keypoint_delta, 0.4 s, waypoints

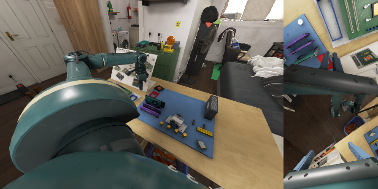R 397 201 -148, 0 100 1, -54 -1 84, 110. L -8 390 541, 0 100 0, -28 0 96, 13. Base. Head 57 40. Camera 496, 0 64 77, 100 0 0

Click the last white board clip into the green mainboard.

R500500500 L430534549503500488496500513 B500500500
